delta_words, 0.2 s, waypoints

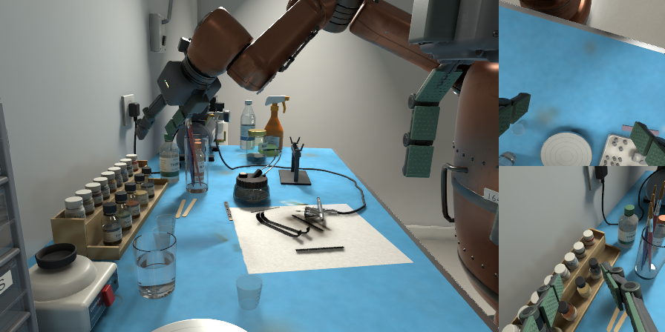R -191 128 745, -54 65 54, 70 0 71, 60. L 177 106 283, 0 100 0, -3 0 -100, 138. Camera 327, 1 27 96, 100 -3 0

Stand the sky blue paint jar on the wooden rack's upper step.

done
